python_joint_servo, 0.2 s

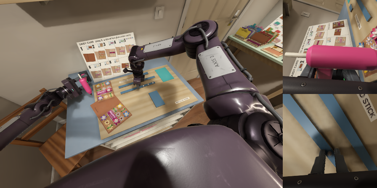R joints 101 25 -127 77 -60 17 84, 565 -187 29, 0 0 -100, 86 -51 0, 19. L joints 57 52 -79 78 1 34 -14, 659 136 144, 51 -85 -11, -21 0 -98, 48. Torso joints 699. Base. Head -23 55. Camera 123 -27 599, 53 -22 -82, -38 -92 0
right.servo_j([1.767, 0.437, -2.222, 1.348, -1.044, 0.289, 1.463])
right.gripper.move(0.019)
left.servo_j([0.992, 0.912, -1.385, 1.369, 0.023, 0.590, -0.240])
left.gripper.move(0.048)
torso.move(0.699)
base.move(0.000, 0.000, 0.000)
head.move(-0.395, 0.959)

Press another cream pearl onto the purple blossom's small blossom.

right.servo_j([1.766, 0.436, -2.222, 1.347, -1.044, 0.289, 1.463])
right.gripper.move(0.008)
left.gripper.move(0.047)
